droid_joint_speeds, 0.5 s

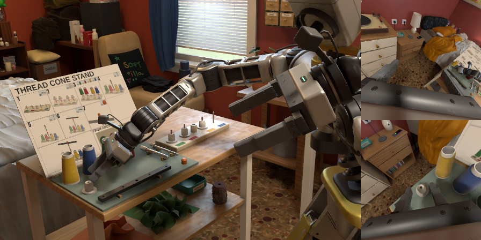R joints 77 31 -95 80 -139 43 58, 650 -112 863, 72 19 -67, 25 -97 0, 46. L joints -15 65 84 140 -85 95 31, 299 381 1183, 88 -9 -46, -3 -99 12, 110. Torso joints 377. Base. Camera 371 958 1407, 2 -94 -34, -100 -1 -4

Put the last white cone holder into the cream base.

[0.00, -0.01, 0.00, -0.02, 0.00, 0.00, 0.00, 0.58, 0.00, 0.00, 0.00, 0.00, 0.00, 0.00, 0.00, 0.00, 0.000, 0.000, 0.000, 0.000]
